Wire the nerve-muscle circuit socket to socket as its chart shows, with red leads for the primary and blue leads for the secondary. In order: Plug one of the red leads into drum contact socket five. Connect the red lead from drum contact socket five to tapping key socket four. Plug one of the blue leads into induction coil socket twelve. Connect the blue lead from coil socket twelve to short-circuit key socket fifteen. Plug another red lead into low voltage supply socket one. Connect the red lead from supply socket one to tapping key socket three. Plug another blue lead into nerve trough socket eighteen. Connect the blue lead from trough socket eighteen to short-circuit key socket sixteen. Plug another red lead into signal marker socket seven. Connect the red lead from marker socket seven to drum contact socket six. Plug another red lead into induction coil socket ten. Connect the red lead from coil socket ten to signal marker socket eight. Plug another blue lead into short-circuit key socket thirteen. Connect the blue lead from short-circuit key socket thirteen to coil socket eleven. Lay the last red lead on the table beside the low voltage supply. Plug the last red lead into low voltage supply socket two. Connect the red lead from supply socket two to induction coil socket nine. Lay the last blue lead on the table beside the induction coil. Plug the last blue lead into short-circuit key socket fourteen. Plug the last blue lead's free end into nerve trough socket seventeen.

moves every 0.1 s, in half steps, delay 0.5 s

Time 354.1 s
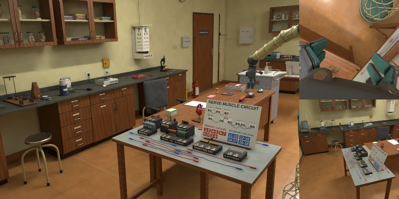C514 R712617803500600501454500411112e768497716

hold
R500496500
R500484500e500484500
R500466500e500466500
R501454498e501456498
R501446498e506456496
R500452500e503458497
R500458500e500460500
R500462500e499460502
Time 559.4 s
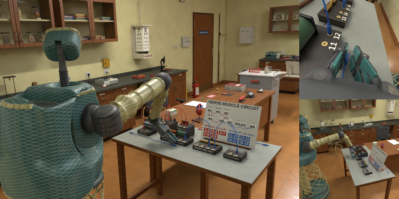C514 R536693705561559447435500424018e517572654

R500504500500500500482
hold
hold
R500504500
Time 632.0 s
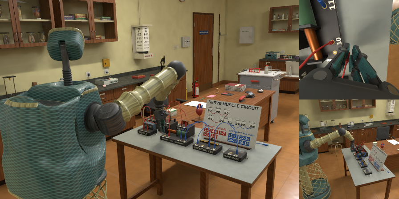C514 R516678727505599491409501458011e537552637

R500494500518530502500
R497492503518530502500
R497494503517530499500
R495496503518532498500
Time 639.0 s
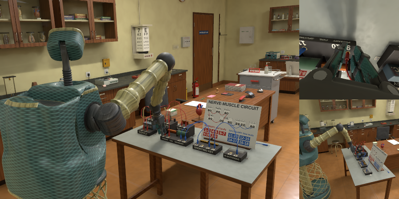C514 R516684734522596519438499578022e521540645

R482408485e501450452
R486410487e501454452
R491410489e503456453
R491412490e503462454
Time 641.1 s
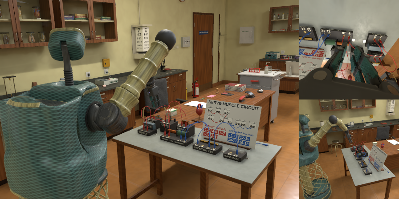C514 R508628728523596518438500578022e522508621

B559500500
B555500500
B548500500
B540500500
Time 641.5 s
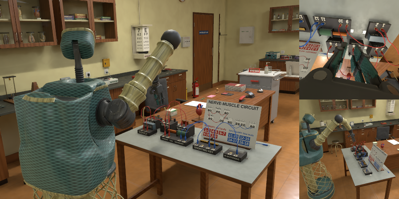C514 R517629747523596518438500578022e531508640

B531500500
B520500500
hold
hold
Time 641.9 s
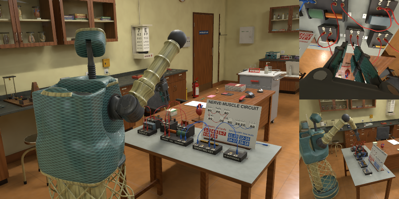C514 R528629771523596518438500578022e542508663

hold
hold
hold
hold
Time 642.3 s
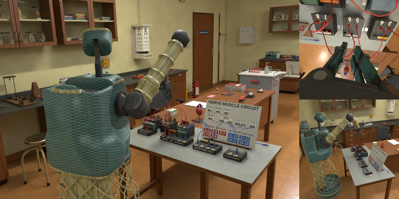C514 R534629783523596518438500578022e548508675

hold
R504494493500504500500
R515492488500508500500
R529484478501516498500
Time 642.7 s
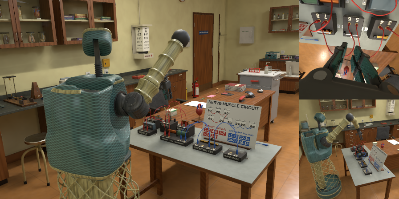C514 R534629783523596518438500578022e548508675

R539476467501524496500e498478470
R543474453501530496500
R548482440501532496500
R543494430501532496500e489468458
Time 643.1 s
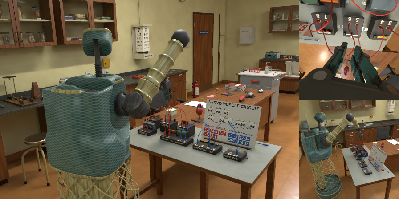C514 R535628782523596518439500579022e548508675

R535504421502534494500e488470462
R532512418500534494500
R530516417500532494500
R528518417500530494500e482476473
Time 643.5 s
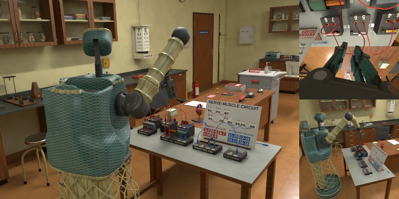C514 R543624775527595515453500588022e547503668

R529518419500530494500
R536520438498530493500
R539522467498528493500
R542526506498526493500e495516540
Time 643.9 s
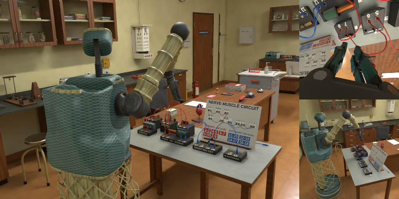C514 R551625758533594509476500597022e545496660

R547530535498526493500e502532562
R554532558498526493500e501542578
R558534572498524493500e500550587
R557532576498522493500e502556587
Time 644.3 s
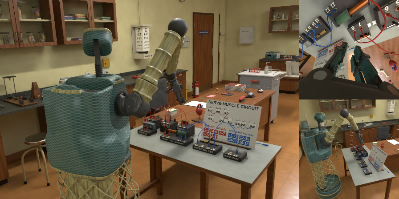C514 R558629742539592501499499600022e540492655

R555532575498522493500e502560581
R555532574499520491500e501564578
R557534570499518491500e502568575
R555536561499518491500e504570571
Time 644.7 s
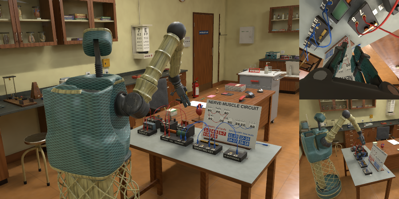C514 R569635747542590492519500598022e540498667

R555542548497518491506e502570564
R559552526497516491500e507568553
R559560505497516491512e513566542
R558568486497516491500e514562534
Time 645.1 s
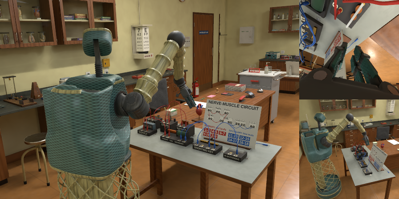C514 R582642764545588482535501594022e541511685

R558574473495514490506e515562530
R557574469495514490500e516562527
R556574471494514492505e518564523
R547572474496510492500e518564521
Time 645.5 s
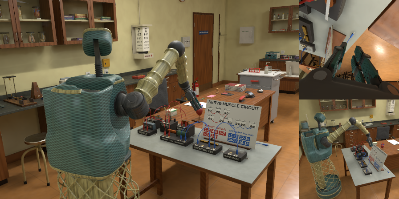C514 R595651774547584473548501588028e543527699

R537570479498508493500
R524560485499504496500
R513548492499502497500
R504532495
